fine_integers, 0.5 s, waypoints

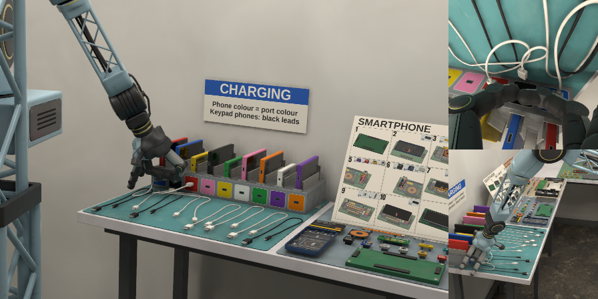R 813 -203 36, 35 -39 -85, 42 88 -23, 0, tips 0 -16 160, 30 127 155, 0 2 151, -30 126 155. Camera -938 -542 495, 97 10 -20, 12 -99 5
81340,-20321,3618,5055,26173,-4527,0,0,-1647,15982,3034,12666,15513,0,213,15057,-3034,12614,15545

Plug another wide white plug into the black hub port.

81032,-20364,3785,5172,26262,-4070,0,0,442,14308,3034,12637,15442,0,-1646,13925,-3034,12560,15560
